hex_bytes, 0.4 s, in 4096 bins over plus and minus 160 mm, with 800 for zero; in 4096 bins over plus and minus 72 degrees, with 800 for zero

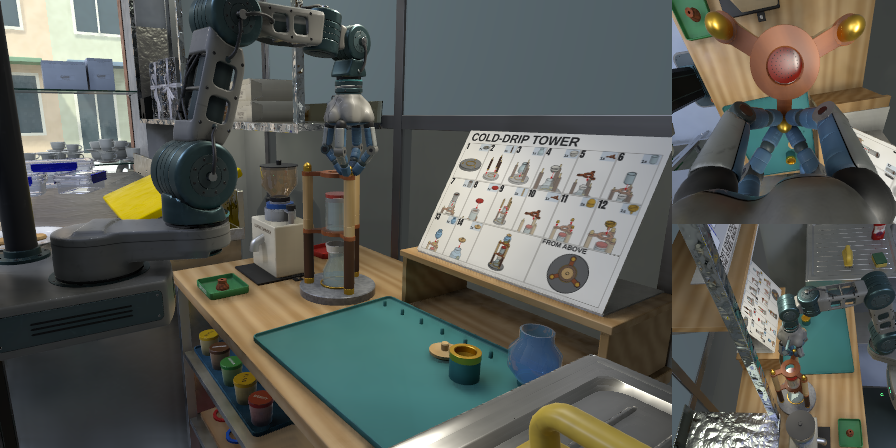R 29 117 1050, 1 100 1, 93 0 -38, 14, tips 0 -16 156, 16 0 156, 0 17 156, -16 0 156. Base. Camera 1192, 0 23 97, 100 0 0

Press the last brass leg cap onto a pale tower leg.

7FC7FB7A0800800800FF2800800800800800800800800800800800800800800800
